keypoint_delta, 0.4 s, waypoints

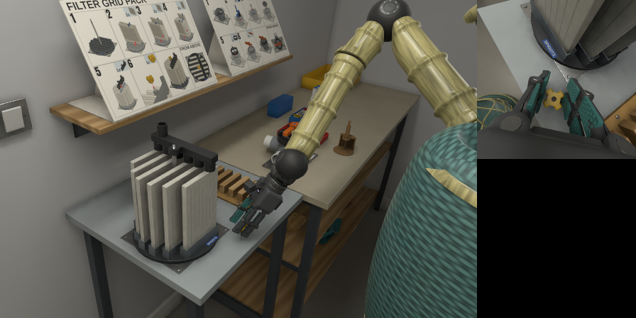R 48 695 849, -53 84 -9, -17 0 99, 34. Camera 734, 3 49 87, 100 -6 0

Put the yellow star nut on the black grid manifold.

R486348512495499513502499505
